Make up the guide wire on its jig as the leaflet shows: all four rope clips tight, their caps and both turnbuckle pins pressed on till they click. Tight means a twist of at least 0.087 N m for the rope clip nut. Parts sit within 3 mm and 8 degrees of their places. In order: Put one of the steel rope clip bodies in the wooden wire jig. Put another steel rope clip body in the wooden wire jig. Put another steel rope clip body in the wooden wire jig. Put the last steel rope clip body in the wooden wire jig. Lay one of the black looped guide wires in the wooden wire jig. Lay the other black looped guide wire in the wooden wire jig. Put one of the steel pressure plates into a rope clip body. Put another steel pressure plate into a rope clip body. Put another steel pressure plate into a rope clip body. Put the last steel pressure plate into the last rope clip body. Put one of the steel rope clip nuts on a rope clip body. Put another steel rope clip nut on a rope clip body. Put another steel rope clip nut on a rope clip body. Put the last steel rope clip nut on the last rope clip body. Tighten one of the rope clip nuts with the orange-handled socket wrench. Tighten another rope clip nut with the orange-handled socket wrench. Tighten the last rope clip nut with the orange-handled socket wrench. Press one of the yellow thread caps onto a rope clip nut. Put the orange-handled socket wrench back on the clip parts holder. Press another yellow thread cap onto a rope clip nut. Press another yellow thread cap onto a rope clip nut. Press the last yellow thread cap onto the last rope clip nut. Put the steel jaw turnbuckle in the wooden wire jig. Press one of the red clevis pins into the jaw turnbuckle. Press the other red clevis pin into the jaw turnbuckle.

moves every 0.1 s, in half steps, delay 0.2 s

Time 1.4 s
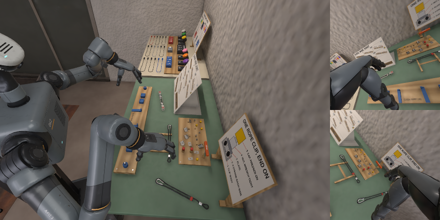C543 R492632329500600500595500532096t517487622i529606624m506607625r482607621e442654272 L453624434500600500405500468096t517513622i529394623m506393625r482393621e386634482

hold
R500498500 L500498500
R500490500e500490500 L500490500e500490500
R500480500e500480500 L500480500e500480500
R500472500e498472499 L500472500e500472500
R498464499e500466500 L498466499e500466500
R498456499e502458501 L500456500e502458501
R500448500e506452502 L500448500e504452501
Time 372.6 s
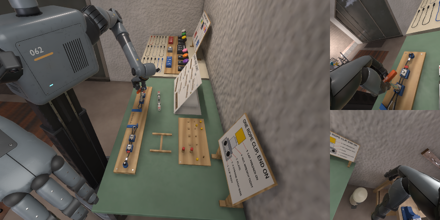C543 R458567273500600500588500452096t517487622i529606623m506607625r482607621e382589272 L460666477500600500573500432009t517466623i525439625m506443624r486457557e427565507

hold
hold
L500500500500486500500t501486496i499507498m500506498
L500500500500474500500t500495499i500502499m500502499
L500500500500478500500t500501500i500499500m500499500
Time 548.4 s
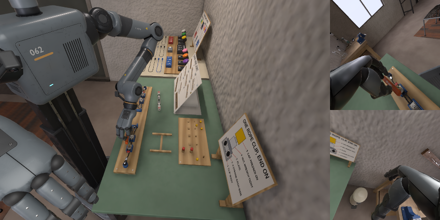C543 R458566273500600500588500452096t517487622i529606623m506607625r482607621e382589271 L453659376499600501514499599029t517476624i526430624m506430625r487460566e477581481

L503502499499398497500e390594505
L503502499499398497500
L503502499499398497500
L502502501501396498500e387588445
L502500501501396498500
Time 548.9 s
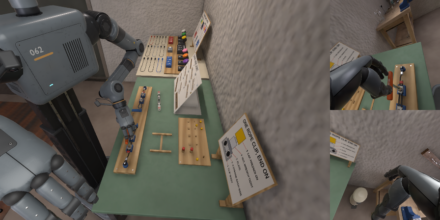C543 R458566274500600500588500452096t517487622i529606623m506607625r482607621e382589271 L453660375499600500438500578029t517476624i526430624m506430625r487460566e454600483

L502504501502402497500
L501524503504430498500e432540437
L499542502503464499500e472518467
L502534501
L501514503
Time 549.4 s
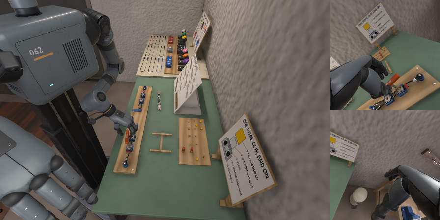C543 R458566273500600500588500452096t517487622i529606623m506607625r482607621e382589271 L454661375500600499400500504029t517476624i526430624m506430625r487460566e428618467

hold
hold
hold
hold
Le482500498
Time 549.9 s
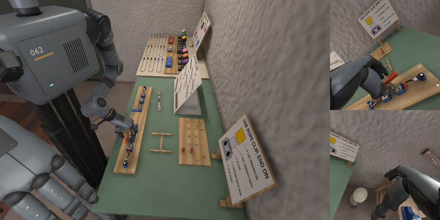C543 R458566274500600500588500452096t517487622i529606623m506607625r482607621e382589271 L454666375500600500400500499029t517476624i526430624m506430625r487460566e427619466

L500500500e446498495
Le420496489
Le411492486
Le411486481
Le412480477
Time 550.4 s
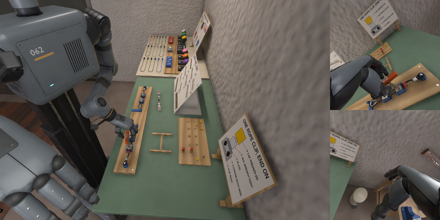C543 R459567274500600500588500452096t517487622i529606623m506607625r482607621e382589271 L454666375500600500400500499029t517476624i526430624m506430625r487460566e412618464

L500502500t500497500i500501500m500502500e415478472
L499502502500500500500t500494500i500504500m500505500e443484481
L499500502500502500500m500505500e479492495
L500500500500504500500t500495500i500504500m500505500
L502500501500508500500t500495500i500504500m500505500
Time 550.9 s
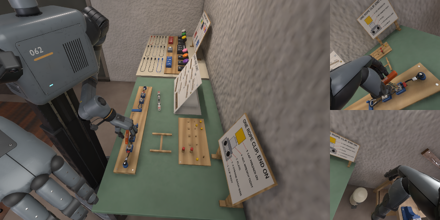C543 R458567273500600500588500452096t517487622i529606623m506607625r482607621e382589271 L454666375500600500400500499023t517472624i525433625m506433625r487460566e395614459

L502500501500516500500t500495500i500504500m500505500
L500500500498524499500t500495500i500505500m500505500
L498500499500530500500t500499500i500505500m500505500
L499500502500536500500t500498500i500501500m500501500
L499504502500538500500t501491497i500503499m500503498
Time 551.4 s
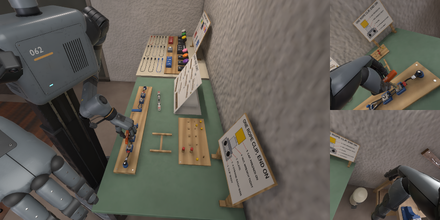C543 R458566273500600500588500452096t517487622i529606623m506607625r482607621e382589271 L454666375500600500401500511012t517467624i525437625m506440625r487460566e398613462

L500506500500542500500t501483495i500506498m500505497r500500497
L500506500500562500500t502478492i499510497m500508496e571486560
L499504502499586502500t501480492i499510496r500500497
L501504503501598503500t502480493i499511496m500509496r500500497e643464575
L501504503499602502500t502481493r500500497
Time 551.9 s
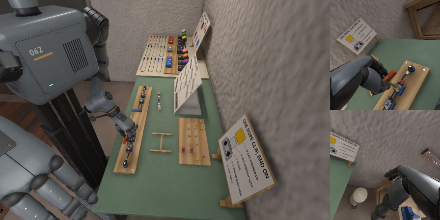C543 R458566273500600500588500452096t517487622i529606623m506607625r482607621e382589271 L453666375501600500418501558009t517465624i525438625m506441624r487460564e416609479

L502504501499600502500r500500497
L500502500502600501500
L499502502502596501500r500499497
L501502503501594503500
L505502503501584503500
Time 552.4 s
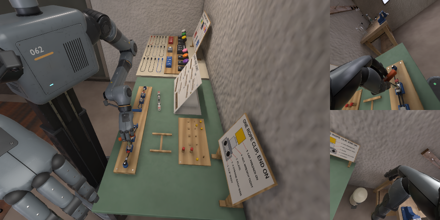C543 R458566274500600500588500452096t517487622i529606623m506607625r482607621e382589272 L453666375501600500489500599009t517465623i525438624m506441624r487460560e451598486

L505502503501576503500r500499499
L503502502502566501500
L502502501502554501500
L500502500502548501500
L499500502502544501500
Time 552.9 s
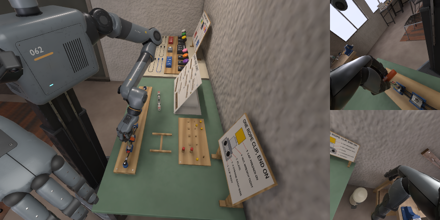C543 R458567273500600500588500452096t517487622i529606623m506607625r482607621e381589271 L453667376501600499563500577009t517465623i525438624m506441624r487458557e487578470

L499500502502540501500
L500500500502538501500
L500500500502538501500
L500500500502536501500
L500500500502540501500
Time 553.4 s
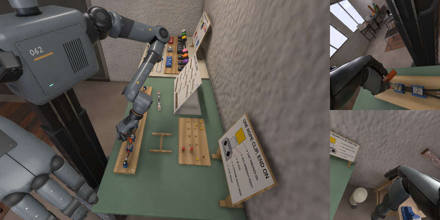C543 R458566273500600500588500452096t517487622i529606623m506607625r482607621e382589271 L453667377500600499588500548009t517465623i525438624m506441624r487458557e495575460

L502500501500548500500e519498450
L502500501501564498500
L503500499501578498500
L501500498502560501500
hold
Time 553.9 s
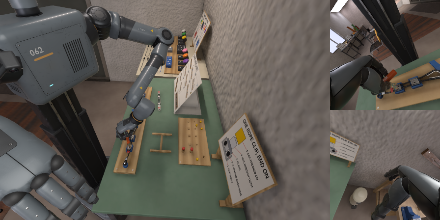C543 R458566274500600500588500452096t517487622i529606623m506607625r482607621e382589271 L453667377500600499600500501009t517465624i525438624m506441624r487458557e499575445

hold
hold
hold
hold
L500500500500488500500t501488496i499507498m500506498
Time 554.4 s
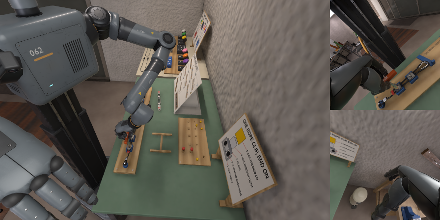C543 R458566274500600500588500452096t517487622i529606623m506607625r482607621e382589271 L453667377500600500598500482009t517465624i525438624m506441624r487458557e500575442

L500500500500476500500t500498500i500501500m500501500
L500500500500478500500t500501500i500499500m500499500
L499500502500486500500t500501500i500498500m500499500
L499500502500490500500t500501500i500498500m500498500
L500496500500490500500t500502500i500497500m500498500
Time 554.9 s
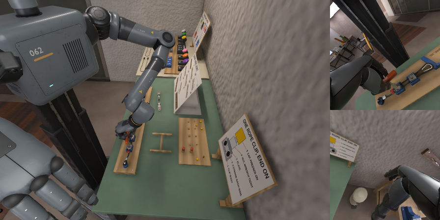C543 R458566273500600500588500452096t517487622i529606623m506607625r482607621e382589271 L453667377500600500600500496012t516467624i525437625m506440625r487458557e499575446

L499472497500484500500t500508499i501493500m500492499r500501503
L501452498500476500500t500509500m500492500r500501505
L500464500498446499500t500507500i500497500r500501505e491470557
L499488502498416499500r500501506e476482575
L499500502500402500500m500499500
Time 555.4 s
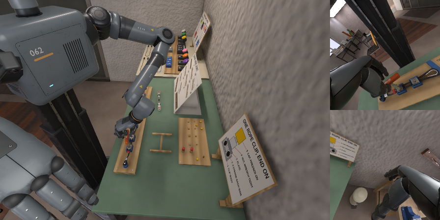C543 R458567273500600500588500452096t517487622i529606623m506607625r482607621e382589271 L454660376500600500599500514027t516475624i526430625m506432624r487459561e498570454

L497502501500402500500r500500503
L496500499497404501500
L496500499497406501500r500500501
L498502499498406499500
L498502499498406499500
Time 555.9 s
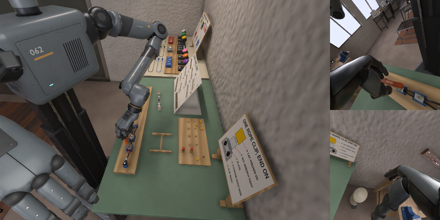C543 R459566274500600500588500452096t517487622i529606623m506607625r482607621e382589271 L453659376500600501552500585030t516476624i526431625m506430625r487460566e483577477

L500502500498404499500
L500502500499400497500
L500502500501396496500
L502502501501396496500
L502502501499398497500
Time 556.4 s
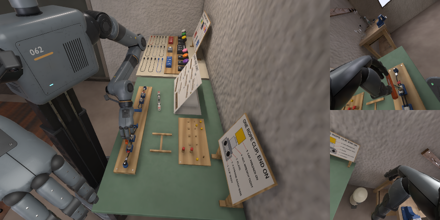C543 R458566274500600500588500452096t517487622i529606623m506607625r482607621e382589271 L453659375499600500466500594030t516476624i526431625m506430625r487460567e448599486

L500502500501398498500e365566432
L500502500501396498500
L500502500501396498500
L500514500503416499500e424530412
L496536499503452499500
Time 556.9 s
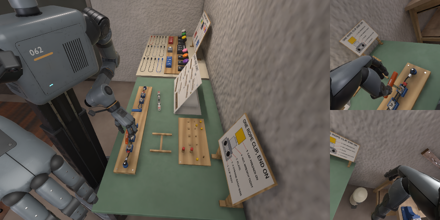C543 R458566274500600500588500452096t517487622i529606623m506607625r482607621e382589271 L454659375499600499406500535030t516476624i526431625m506430625r487460567e418613474

L496540499501480498500
L499522502
hold
L500500500
hold
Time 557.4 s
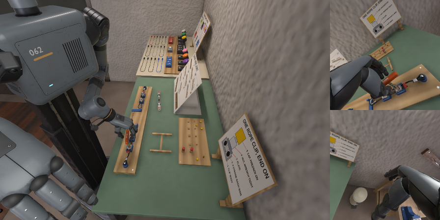C543 R458566273500600500588500452096t517487622i529606623m506607625r482607621e381589271 L454666375500600499400500494030t516476624i526431625m506430625r487460567e408617462

hold
Lt500496500i500503500m500503500
L500500500500502500500t500494500i500505500m500505500
L500500500500506500500m500505500
L499500502500510500500t500495500i500505500m500505500
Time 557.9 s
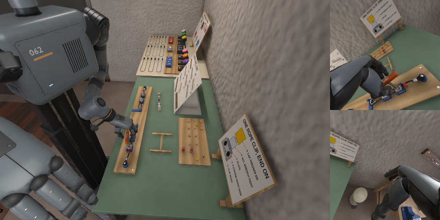C543 R458567273500600500588500452096t517487622i529606623m506607625r482607621e381589271 L454666375500600499400500494027t516475624i525432625m506432625r487460567e408617462

L499500502500518500500t500495500i500505500m500505500
L500500500502524501500t500495500i500505500m500505500
L500500500500532500500t500495500i499505500m500505500
L500500500500536500500t500500499i500500499m500505500
L500504500500538500500m500506500
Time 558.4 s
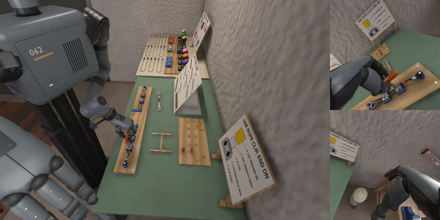C543 R458566273500600500588500452096t517487622i529606623m506607625r482607621e382589271 L454666375500600500400500507013t516468624i525438625m506439625r487460567e410616466

L500506500499544502500t501493498i500504499m500502499e551484542
L500504500499568502500t501484496i499509498m500503497r500500498
L500504500500594500500t502477493i499512497m500506496r500500497e614452567
L499502502500606500500i499513496m500508496
L499502502502608501500m500509496r500500497e652426540
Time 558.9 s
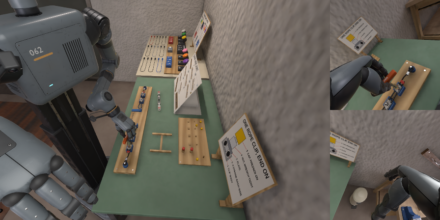C543 R458566273500600500588500452096t517487622i529606623m506607625r482607621e382589271 L453666375500600500418500557010t516467623i525439625m506442625r487460566e431609481

L500502500501608503500r500500497
L502502501501606503500
L502502501501598503500r500500497e636422471
L503502502502594501500e613434458
L501502503502592501500
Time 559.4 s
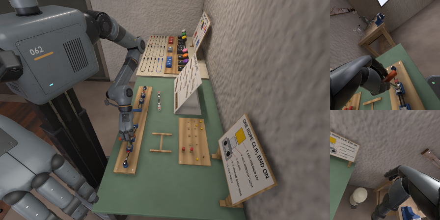C543 R458566274500600500588500452096t517487622i529606623m506607625r482607621e381588272 L453666375501600500494500600009t516466623i525440625m506442624r487460561e463593484

L501500503501590503500t504480493r500499498
L504500501501588503500e598432405
L503500499502584501500
L500500500502584501500r500499499
L500500500502582501500
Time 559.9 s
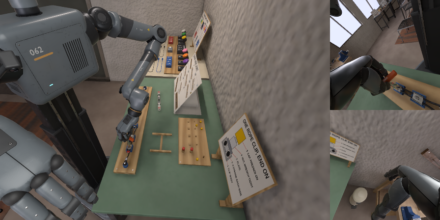C543 R458566274500600500588500452096t517487622i529606623m506607625r482607621e382589271 L453666376501600499571500571009t516466623i525440625m506442625r487459558e491574466

L500500500503586499500
L500500500503592499500
L501500498503576499500
L501500498502538501500
hold
